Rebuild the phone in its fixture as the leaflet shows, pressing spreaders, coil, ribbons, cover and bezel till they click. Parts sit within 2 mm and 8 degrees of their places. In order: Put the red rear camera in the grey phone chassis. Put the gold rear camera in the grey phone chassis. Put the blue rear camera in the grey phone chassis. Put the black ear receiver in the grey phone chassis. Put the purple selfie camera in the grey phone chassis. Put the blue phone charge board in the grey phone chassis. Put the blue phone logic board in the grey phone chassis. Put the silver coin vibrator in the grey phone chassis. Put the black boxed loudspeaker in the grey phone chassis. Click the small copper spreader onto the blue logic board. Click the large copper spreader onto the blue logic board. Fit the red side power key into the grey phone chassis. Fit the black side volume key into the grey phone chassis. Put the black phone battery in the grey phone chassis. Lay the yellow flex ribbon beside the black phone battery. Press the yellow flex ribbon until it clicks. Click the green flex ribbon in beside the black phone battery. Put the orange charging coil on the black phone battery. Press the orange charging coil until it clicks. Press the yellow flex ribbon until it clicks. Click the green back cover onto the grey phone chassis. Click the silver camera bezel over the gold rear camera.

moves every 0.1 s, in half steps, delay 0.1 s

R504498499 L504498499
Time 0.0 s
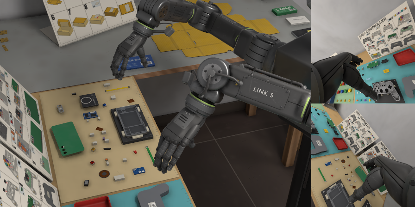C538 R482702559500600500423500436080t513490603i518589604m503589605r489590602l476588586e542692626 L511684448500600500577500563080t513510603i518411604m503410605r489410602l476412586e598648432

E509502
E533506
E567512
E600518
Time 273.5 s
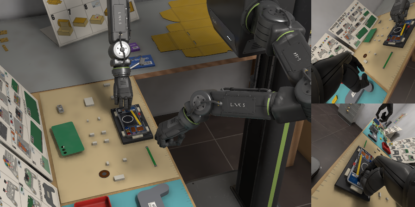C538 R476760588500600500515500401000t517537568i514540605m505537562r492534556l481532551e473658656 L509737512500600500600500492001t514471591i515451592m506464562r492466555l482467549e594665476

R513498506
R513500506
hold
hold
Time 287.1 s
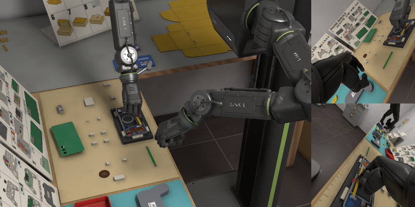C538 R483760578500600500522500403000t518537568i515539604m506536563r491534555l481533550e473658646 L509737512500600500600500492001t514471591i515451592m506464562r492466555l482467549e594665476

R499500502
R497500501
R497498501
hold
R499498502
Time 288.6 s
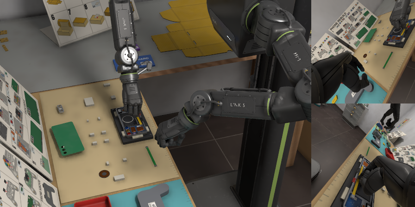C538 R484760579499600499522500403000t518537568i515539604m506536563r491534555l481533550e473658646 L509737512500600500600500492001t514471591i515451592m506464562r492466555l482467549e594665476

hold
Ri499502501
R501494503
R501482503
R498468499
R493458496i500501500
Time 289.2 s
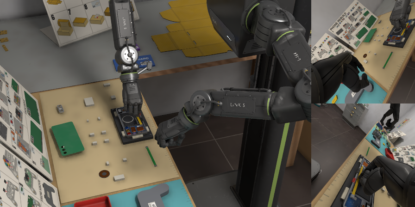C538 R484759579500600500522500403000t518537568i514540605m506536563r491534555l481533550e474656646 L509737512500600500600500492001t514471591i515451592m506464562r492466555l482467549e594665476

R493462496
R495476496
R498488499i500501501
Ri500501500
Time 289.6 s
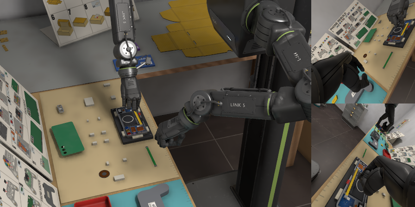C538 R483753578499600500522500403000t518537568i515539604m506536563r491534555l481533550e474652646 L509737512500600500600500492001t514471591i515451592m506464562r492466555l482467549e594665476

Ri500501500
hold
hold
hold
Re498506508
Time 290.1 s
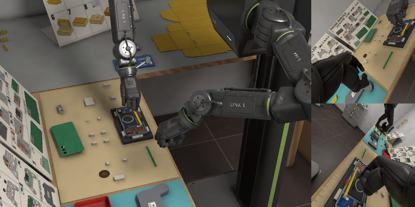C538 R482753578500600500522500403000t518537568i515540604m506536563r491534555l481533550e474651646 L509737512500600500600500492001t514471591i515451592m506464562r492466555l482467549e594665476

hold
Re497512510
hold
R501500503500500500500e497516516
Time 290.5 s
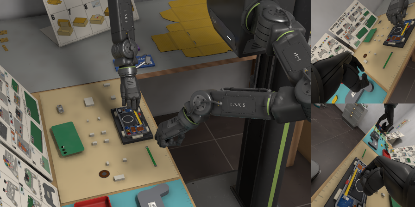C538 R482753578500600500523500403000t518537568i515540604m506536563r491534555l481533550e474652647 L509737512500600500600500492001t514471591i515451592m506464562r492466555l482467549e593665476

Re497522524
Re496536541
R503498503e496554553
R501498503e499576569 Le494498498
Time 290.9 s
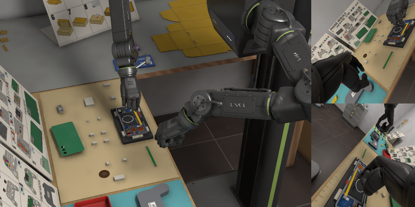C538 R483753578500600500523500403000t518537568i515540604m506536563r491534555l481533550e473657652 L509737512500600500600500492001t514471591i515451592m506464562r492466555l482467549e593665476

Re506596575
R499500504e509584559
Re508554536
hold
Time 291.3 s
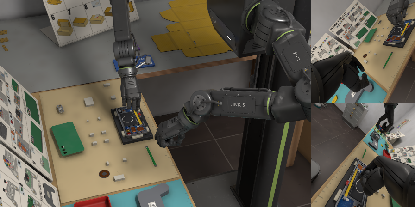C538 R483753578500600500523500403000t518537568i515540604m506536563r491534555l481533550e474670662 L509737512500600500600500492001t514471591i515451592m506464562r492466555l482467549e593665476

hold
hold
hold
hold
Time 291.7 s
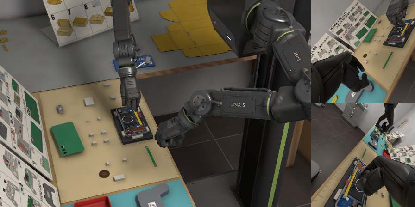C538 R482753578500600500522500403000t518537568i515540604m506536563r491534555l481533550e474671663 L509737512500600500600500492001t514471591i515451592m506464562r492466555l482467549e593665476

Re495474482
Re491442455
Re493418437
Re497416430
Re501436437
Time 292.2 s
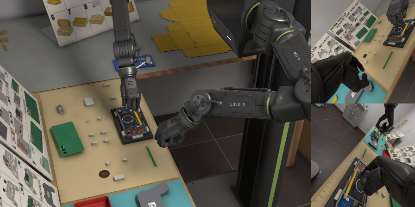C538 R483753578500600499523499403000t518537568i515540604m506536563r491534555l481533550e473660655 L509737512500600500600500492001t514471591i515451592m506464562r492466555l482467549e593665476

Re503456457
Re503472470
Re503484478
hold
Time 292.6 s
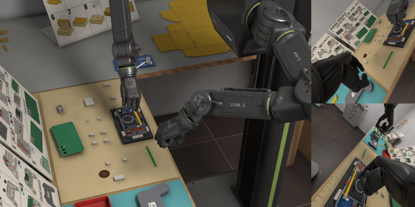C538 R482753578500600499523499403000t518537568i515540604m506536563r491534555l481533550e474653648 L509737512500600500600500492001t514471591i515451592m506464562r492466555l482467549e593665476

Re502494486
hold
R501498504 L501500504t501502500i500498500
R498494518500508500500 L494508513500494500500
